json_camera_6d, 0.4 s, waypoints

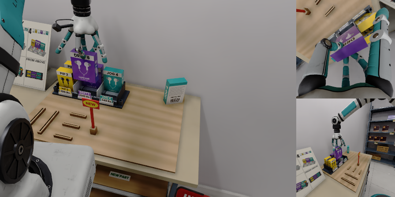R -247 -181 841, -9 79 60, 20 -58 79, 30, tips 0 -24 146, 100 -33 140, 12 19 144, -12 19 145, -89 -29 145. Base. Camera 637, 9 -77 -63
{"arm": {"position": [-0.247, -0.181, 0.841], "rotation": [-0.974, -0.196, 0.109, 0.204, -0.577, 0.791], "gripper": 0.030, "thumb": [0.000, -0.024, 0.146], "index": [0.100, -0.033, 0.140], "middle": [0.012, 0.019, 0.144], "ring": [-0.012, 0.019, 0.145], "little": [-0.089, -0.029, 0.145]}, "base": [0.000, 0.000, 0.000]}

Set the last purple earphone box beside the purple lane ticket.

{"arm": {"position": [-0.252, -0.134, 0.878], "rotation": [-0.972, -0.204, 0.118, 0.220, -0.599, 0.770], "gripper": 0.015, "thumb": [0.000, 0.008, 0.124], "index": [0.099, -0.032, 0.141], "middle": [0.011, -0.005, 0.132], "ring": [-0.010, -0.007, 0.131], "little": [-0.089, -0.029, 0.145]}, "base": [0.000, 0.000, 0.000]}
